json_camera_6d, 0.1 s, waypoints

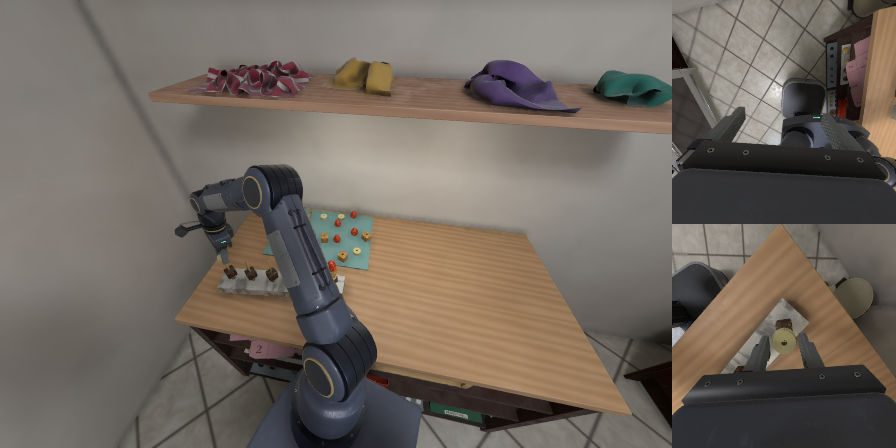R -390 110 769, -12 79 60, -67 -51 54, 41. L -466 301 105, 0 73 69, 44 -62 65, 110. Base. Head -64 43. Camera 1577, 0 -73 -69
{"right": {"position": [-0.390, 0.110, 0.769], "rotation": [-0.731, 0.336, -0.594, -0.671, -0.509, 0.539], "gripper": 0.041}, "left": {"position": [-0.466, 0.301, 0.105], "rotation": [-0.900, -0.299, 0.318, 0.436, -0.618, 0.654], "gripper": 0.110}, "base": [0.000, 0.000, 0.000], "head": [-1.119, 0.756]}

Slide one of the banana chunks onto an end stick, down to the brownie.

{"right": {"position": [-0.391, 0.098, 0.757], "rotation": [-0.741, 0.449, -0.499, -0.671, -0.512, 0.536], "gripper": 0.041}, "left": {"position": [-0.466, 0.302, 0.105], "rotation": [-0.900, -0.300, 0.317, 0.437, -0.618, 0.654], "gripper": 0.110}, "base": [0.000, 0.000, 0.000], "head": [-1.113, 0.756]}
